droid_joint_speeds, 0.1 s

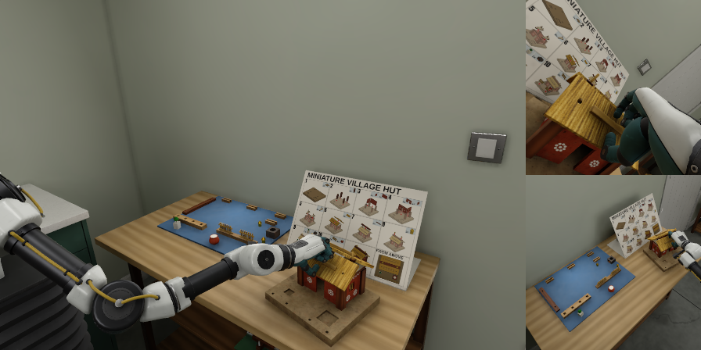R joints 21 46 68 16 -19 18, 584 -654 131, 53 -35 -77, 76 -19 61, 16, tips 17 24 105, 17 66 108, 6 43 74, -10 40 66, -21 39 59. Torso joints 322. Base. Camera -116 -1005 665, 74 58 -33, 60 -80 -5

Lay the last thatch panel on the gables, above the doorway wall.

[-0.21, 0.15, 0.27, -0.15, -0.10, 0.36, 0.87, 0.000, 0.013, 0.005, 0.000, 0.000, 0.000, 0.000, 0.000, 0.000, 0.000, 0.000, 0.000, 0.000, 0.000, 0.000, 0.000, 0.000, 0.000, 0.00]
